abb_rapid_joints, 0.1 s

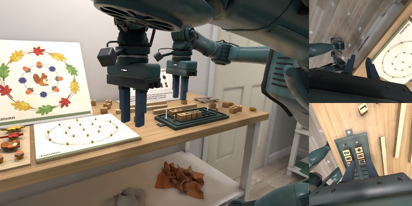R joints 89 26 -77 104 -88 102 -162, 417 -61 88, 0 1 -100, 87 -49 0, 32. L joints 112 58 -103 116 -78 90 -42, 404 243 92, 1 1 -100, 99 -15 1, 32. Torso joints 275. Base. Camera 163 586 234, 46 -85 -25, -88 -48 2
T_ROB_R: MoveAbsJ [89.4,25.6,-77.2,103.8,-87.5,102.0,-162.0], vmax, fine, tool0;
T_ROB_R: g_MoveTo 31.7;
T_ROB_L: MoveAbsJ [112.4,57.7,-103.3,115.5,-77.6,90.3,-42.1], vmax, fine, tool0;
T_ROB_L: g_MoveTo 31.7;
Set_torso [274.5];
Set_base [0.0,0.0,0.0];

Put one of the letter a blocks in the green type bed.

Set_base [0.1,8.7,-2.5];
